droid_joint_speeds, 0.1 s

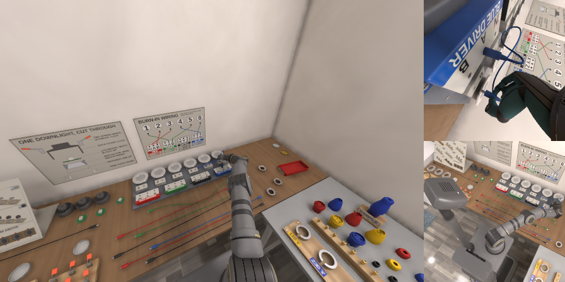R joints 25 80 -23 45 -64 -51 -3, 702 -286 76, 78 -41 -47, 50 86 7, 0, tips 15 31 89, 16 49 91, 5 38 53. Torso joints 566. Base. Camera 20 121 756, 75 -34 -57, -42 -91 0

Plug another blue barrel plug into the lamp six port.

[0.00, 0.00, 0.00, 0.00, 0.00, 0.00, 0.00, 1.00, 0.000, 0.000, 0.000, 0.000, 0.000, 0.000, 0.000, 0.000, 0.000, 0.000, 0.000, 0.000, 0.00]
